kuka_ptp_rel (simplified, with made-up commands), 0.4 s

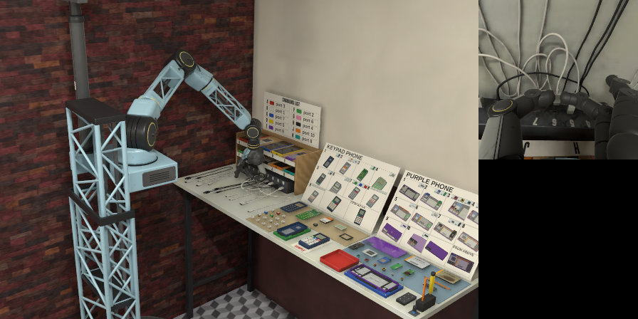R joints -42 66 -43 96 -106 -43 39, 771 175 38, 12 10 -99, -18 98 8, 7, tips 0 -18 158, 30 96 176, 0 13 160, -30 95 176. Torso joints 654. Camera -784 -1840 1063, 55 76 -34, 81 -58 1

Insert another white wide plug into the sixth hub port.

PTP_REL {A1 0.64, A2 1.16, A3 -0.24, A4 -2.39, A5 -0.69, A6 -0.73, A7 1.55}
GRIP(0.0)
